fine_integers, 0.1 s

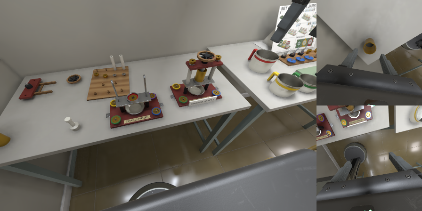R 357 -428 409, 0 0 -100, 0 -100 0, 110. L 512 591 118, 0 0 -100, -77 -64 0, 65. Base. Camera 124 -19 537, 61 -15 -78, -24 -97 0
35749,-42793,40924,-31410,3,-4,11000,51246,59077,11791,28447,-13302,-18,6507,0,0,0

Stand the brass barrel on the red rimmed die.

35764,-42748,40937,-31414,4,0,11000,51233,58987,10673,28453,-13298,-5,6507,-8,0,-1
